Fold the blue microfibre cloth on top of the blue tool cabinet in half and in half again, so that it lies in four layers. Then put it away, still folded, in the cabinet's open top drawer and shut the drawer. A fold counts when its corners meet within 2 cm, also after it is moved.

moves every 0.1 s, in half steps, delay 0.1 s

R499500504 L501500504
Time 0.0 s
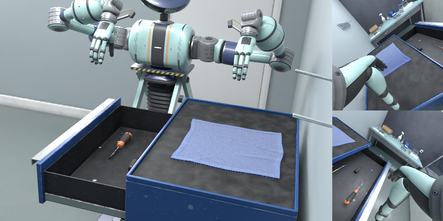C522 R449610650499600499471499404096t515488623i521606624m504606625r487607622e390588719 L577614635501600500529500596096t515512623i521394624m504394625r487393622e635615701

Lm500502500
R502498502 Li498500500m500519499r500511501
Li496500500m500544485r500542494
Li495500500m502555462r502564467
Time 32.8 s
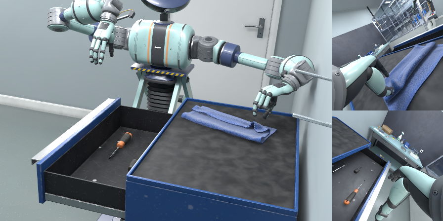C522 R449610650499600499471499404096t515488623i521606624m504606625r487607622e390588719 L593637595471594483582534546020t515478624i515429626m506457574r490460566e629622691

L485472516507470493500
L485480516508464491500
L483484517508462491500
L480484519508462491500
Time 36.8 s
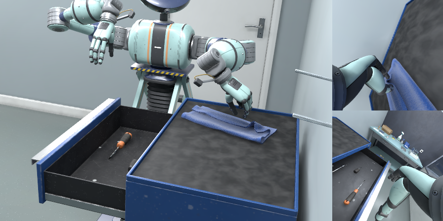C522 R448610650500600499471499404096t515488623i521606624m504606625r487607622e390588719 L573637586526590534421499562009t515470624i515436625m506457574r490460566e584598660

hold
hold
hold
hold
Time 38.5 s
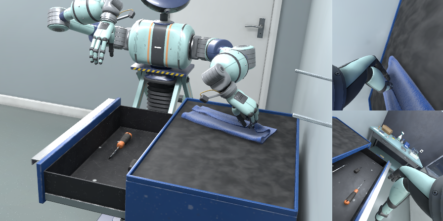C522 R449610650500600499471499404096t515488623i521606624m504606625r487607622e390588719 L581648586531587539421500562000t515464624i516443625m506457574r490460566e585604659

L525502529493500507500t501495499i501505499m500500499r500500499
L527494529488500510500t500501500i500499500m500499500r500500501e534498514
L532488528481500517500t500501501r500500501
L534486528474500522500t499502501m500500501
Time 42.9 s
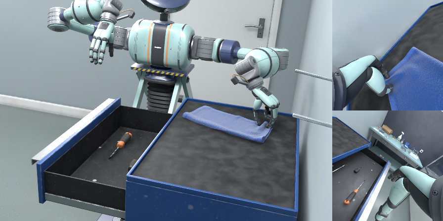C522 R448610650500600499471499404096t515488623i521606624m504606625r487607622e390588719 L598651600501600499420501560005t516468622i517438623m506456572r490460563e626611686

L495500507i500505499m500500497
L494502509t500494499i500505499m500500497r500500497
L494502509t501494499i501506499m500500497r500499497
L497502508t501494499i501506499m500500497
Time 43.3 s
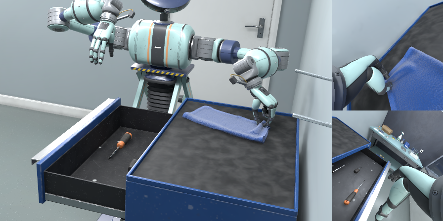C522 R448610650500600499471499404096t515488623i521606624m504606625r487607622e390588719 L597651601501600499420501560000t516463622i516441623m506456568r490460560e626611686

L497502506t501493498i501507498m500500497r500499498
L497502506i501508498m500500497r500499498
Lt501492498m500499498
Lm500499498r500499499
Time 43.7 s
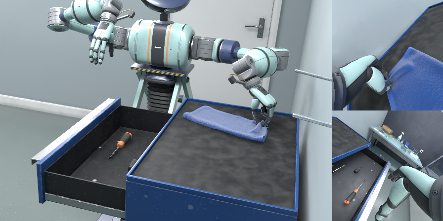C522 R448610650500600499471499404096t515488623i521606624m504606625r487607622e390588719 L596651602501600499420501560000t516463622i516442624m506456563r490458557e626611686

Li501508498r500499499
Lt500491497
L499496504500500500500i501509497
L494476509t501491497
L487454514
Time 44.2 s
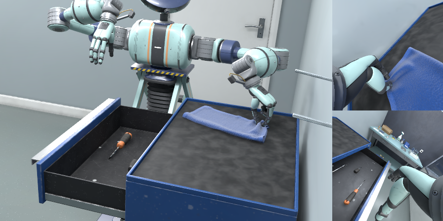C522 R448610650500600499471499404096t515488623i521606624m504606625r487607622e390588719 L596651602501600499420501560000t515463623i516442624m506455563r490457556e626611686

L480438521
L473430528
L461430538
L451436548
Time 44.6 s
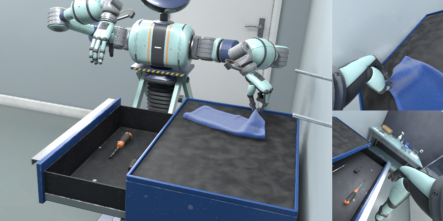C522 R448610650499600499471499404096t515488623i521606624m504606625r487607622e390588719 L590636607501600499420501560000t516463623i516442624m506455563r490457556e625607685

L439450558500500498500
L432466563499502496500e468466474
L426482564497502495500e469450480
L428496562495502495500e465444481
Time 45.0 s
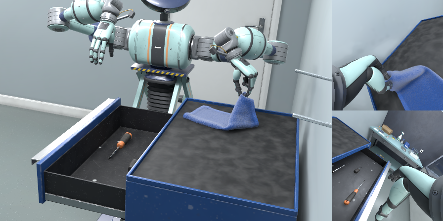C522 R449610650499600499471499404096t515488623i521606624m504606625r487607622e390588719 L578629618503600498421504561000t516463623i516442624m506455563r490457556e622603684

L439512556497502495500e465458480
L449524548e467472478
L459532537e468482476
L468534529e469484478
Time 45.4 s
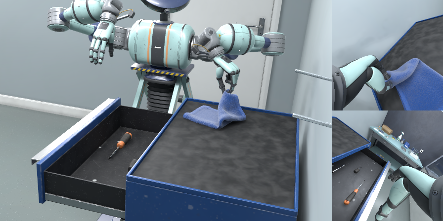C522 R448610650499600499471499404096t515488623i521606624m504606625r487607622e390588719 L564634629505600496422507562000t516463623i516442624m506455563r490457556e617594682

L483520517500500500500e477488484
hold
L499498504
hold
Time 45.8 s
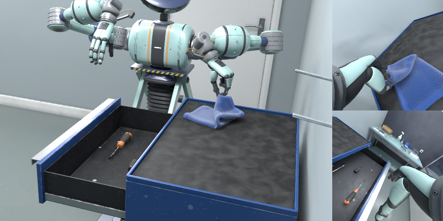C522 R448610650500600499471499404096t515488623i521606624m504606625r487607622e390588719 L562636631506600495422507562000t516463623i516442624m506455563r490457556e616592681

hold
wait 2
L501496504
hold
hold
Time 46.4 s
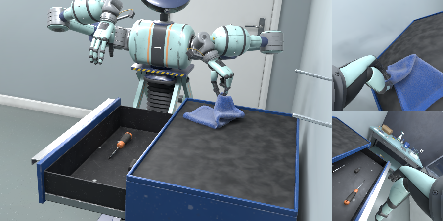C522 R448610650500600499471499404096t515488623i521606624m504606625r487607622e390588719 L562636631505600496422507562000t516463623i516442624m506455563r490457556e616592681

hold
hold
L491510504e478490484
L482522507e473480483
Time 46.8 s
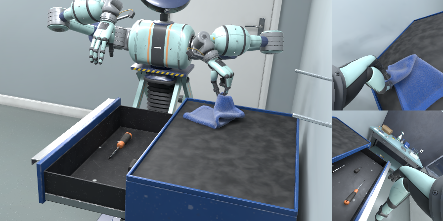C522 R448610650499600499471499404096t515488623i521606624m504606625r487607622e390588719 L561636631505600496422507562000t516463623i516442624m506455563r490457556e616592681

L478528510e467478480
L477530512e465480480
L478528510e465488478
L480526509
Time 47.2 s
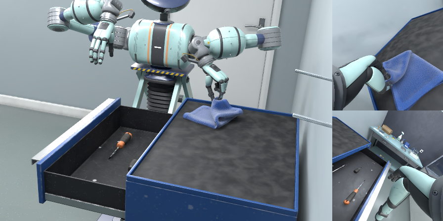C522 R448611650500600499471499404096t515488623i521606624m504606625r487607622e390588719 L556643633506600496422507562000t516463623i516442624m506455563r490457556e612587679

L489516506t501496499i501504499m500500502r500501502
Lt500506501i500495501m500501507r500501505
Lt499512502i499489502r500504507
Lt499512501i499489501m500501509r500502507
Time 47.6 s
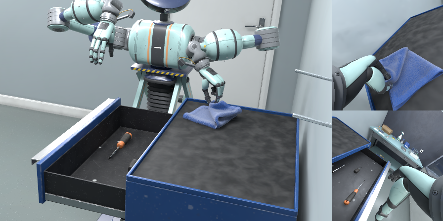C522 R448610650500600499471499404096t515488623i521606624m504606625r487607622e390588719 L554646633505600496422507562003t516466623i516440624m507456567r490458559e610588678

Li499492501r500501506
Li499497500
Lt500501500
hold
hold
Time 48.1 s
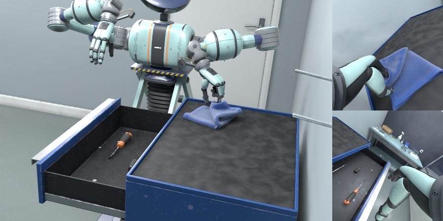C522 R448610650500600499471499404096t515488623i521606624m504606625r487607622e390588719 L554646633505600496422507562017t515476624i515431625m507457574r490460566e610588678

L501494504
L501474504
L502452502t500498500i500502500
L507442497500502500500e489476504
L514442490500508500500t501495499i501505499r500500499e496476509
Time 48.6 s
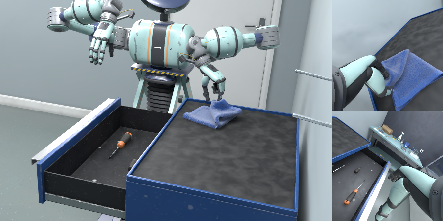C522 R448610650499600499471499404096t515488623i521606624m504606625r487607622e390588719 L555641633505600496422507562017t515476624i515431625m507457574r490460566e611586679

L526458480502518500500t500499500i500502500r500499500e514494515
L538476470504530503500r500499500
L547486462506536503500t500496499i500504499r500500499
L552488459506536503500t500500501i500501500r500501500
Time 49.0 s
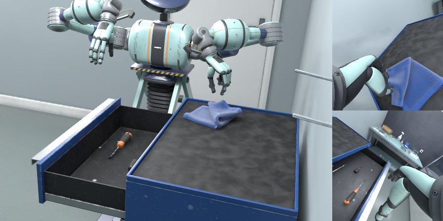C522 R448611650500600499471499404096t515488623i521606624m504606625r487607622e390588719 L561632628504600497433505574013t515473624i515433625m507457574r490459566e619587686

L550488458504536503500t500499500i500502500
L548488460504536503500t501496499i501505499m500500499r500500499
L541490467502530502500t500499500i500501500m500500501r500499500
L531494477502522502500i500498500
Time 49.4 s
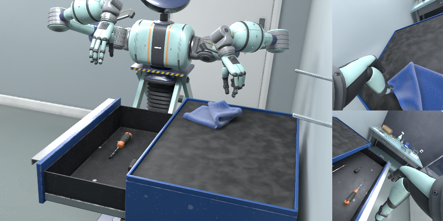C522 R448610650500600499471499404096t515488623i521606624m504606625r487607622e390588719 L571629618501600500454501589007t515470624i516438625m507457573r490460565e627595692

L516496489r500500501
L506498499500504500500
Lt500501500
hold
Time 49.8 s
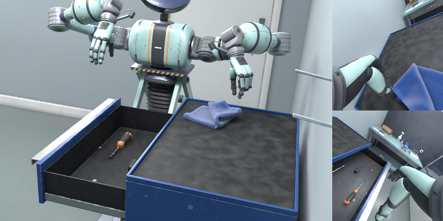C522 R449610650499600499471499404096t515488623i521606624m504606625r487607622e390588719 L574629616500600500461500592010t515471624i516435625m507457575r490460566e628596693

hold
hold
L508500503498504510500t500496500i500502500
L515502505496508520500t500495500i500503500
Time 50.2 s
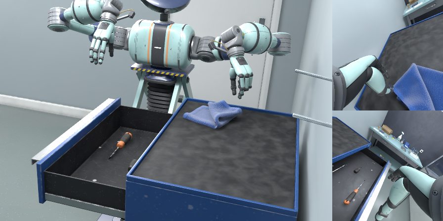C522 R449610650499600499471499404096t515488623i521606624m504606625r487607622e390588719 L574629616500600500461500592011t515472624i516435625m507457575r490460566e628596693

L524506504493510527500
L530510503492512531500t500496500i500503500
L530512503494514535500t500496500i500503500
L528510503494514535500t500496500i500503500
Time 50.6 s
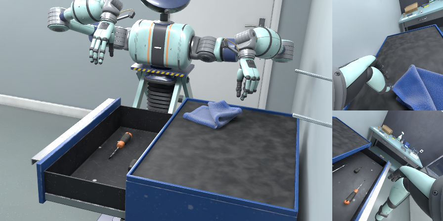C522 R449610650499600499471499404096t515488623i521606624m504606625r487607622e390588719 L578631616476597496471497595003t515466624i516439625m507457575r490460566e636609703

L528510501492512533500i500504500
L530510501492512533500i500504500
L530512503492514535500t500498500i500501500
L528514503494514535500t500493498i501505498m500500498r500500498
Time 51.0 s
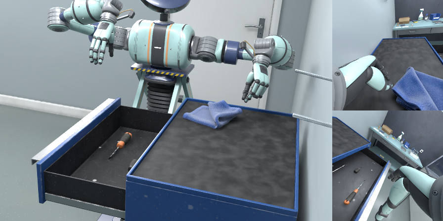C522 R448610650500600499471499404096t515488623i521606624m504606625r487607622e390588719 L583633615455589494479496598000t515463624i516442625m507457575r490460566e640617710

L524514502494514535500t500501500i500499500m499500500r500501500
L522514502492514533500t500497499i500504499m500500499r500500499
L520516502492512533500t501493498i501508498m500500497r500499498e501516508
L514518502492510531500t501488496i502512496r500500497e498516500
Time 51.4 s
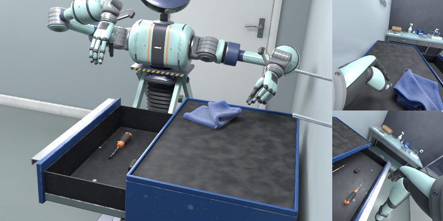C522 R448610650500600499471499404096t515488623i521606624m504606625r487607622e390588719 L587636615431573495491498600000t515459623i517447624m506457573r490460565e642626719

L506532503496506522500t499504501i499496501m500500501r500500502
L500550502498504510500i499496501
L487554502499502504500t500504501
L477548504499500504500i500499501
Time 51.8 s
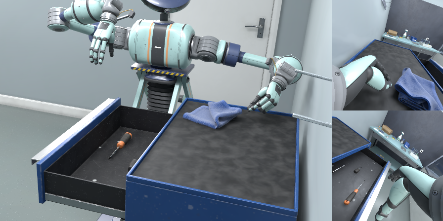C522 R449610650499600499471499404096t515488623i521606624m504606625r487607622e390588719 L588644615424565496495500600000t515462624i516444625m506457574r490460566e642630722

L469530505
L465510504t500503500i500497500
L461496503t500504500i499496500
L461492501
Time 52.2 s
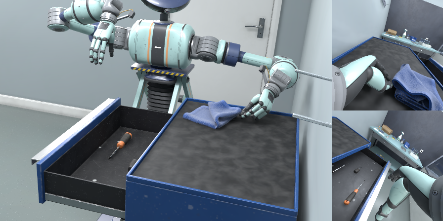C522 R449610650499600499471499404096t515488623i521606624m504606625r487607622e390588719 L581649615423564496494500600000t515464624i516443625m506457574r490460566e642629722

L467486504e495460462
L471482505t500502500i500498500
L466478506t500504500i500497500
L464474508500500498500
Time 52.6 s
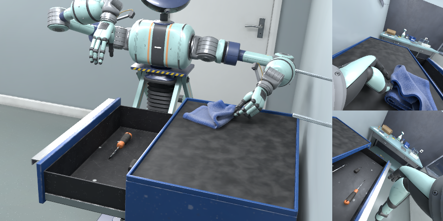C522 R448610650499600499471499404096t515488623i521606624m504606625r487607622e390588719 L574647615424564496494500600004t515467624i516439625m506457574r490460566e642625719

L456474508501500496500
L452476508499500494500
L444476508500500488500
L440478507502500480500
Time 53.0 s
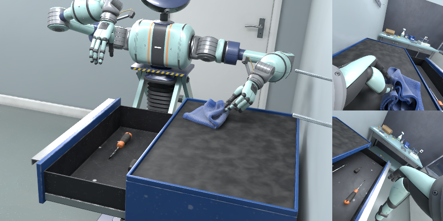C522 R448610650499600499471499404096t515488623i521606624m504606625r487607622e390588719 L564642616426567496494500600008t515470624i516437625m506457574r490460566e642622716

L434482504501500474500
L432488504501500470500
L430494504502500466500
L427500501500500464500
